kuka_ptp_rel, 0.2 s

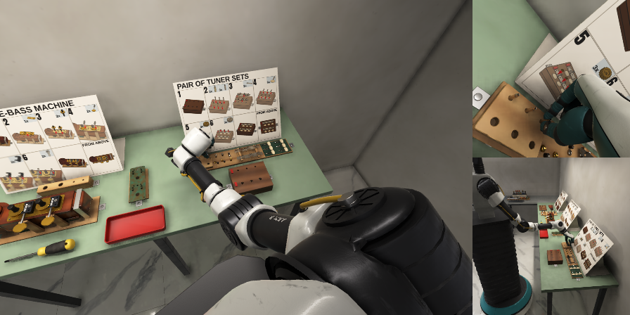R joints 29 1 56 -27 -55 29, 583 -309 39, -8 -19 -98, 92 -39 0, 0, tips 15 38 125, 16 54 126, 7 44 72, -10 40 64, -21 39 58. Torso joints 451. Base. Head -38 52. Camera 52 -50 747, 49 -38 -78, -62 -79 0

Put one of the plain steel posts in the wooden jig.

PTP_REL {A1 -0.43, A2 -0.01, A3 3.63, A4 0.92, A5 -2.85, A6 -1.71}
GRIP(0.3)
SET_middle({middle_x 0.0, middle_y 0.1, middle_z -1.5})
SET_ring({ring_x 0.0, ring_y 0.0, ring_z -1.7})
SET_little({little_x 0.2, little_y 0.0, little_z -1.5})
